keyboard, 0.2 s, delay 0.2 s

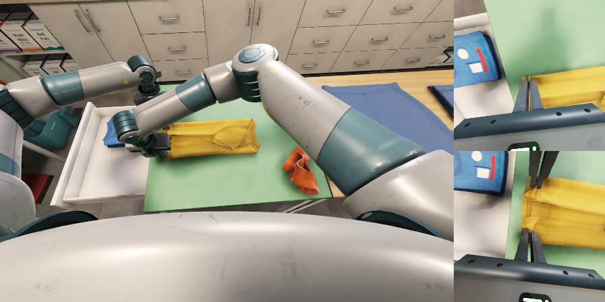R -250 630 302, -2 99 17, 100 1 7, 7. L -262 631 438, 0 99 -10, 100 1 6, 5. Base. Head 0 63. Camera 1468, 0 89 45, 100 0 0

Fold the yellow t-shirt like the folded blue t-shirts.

R> d5 r8 w1 x1 L> d5 r8 w1 j1 z2
